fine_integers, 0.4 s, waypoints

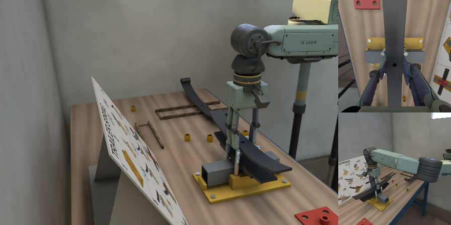R 653 352 132, 0 -1 -100, 100 1 0, 41. Base. Camera 1019 1007 515, -24 -89 -39, -96 27 -3
65268,35245,13232,22098,22250,-46,4103,0,0,0

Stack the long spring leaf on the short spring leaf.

65265,35244,12497,22148,22153,35,3073,19,1,0
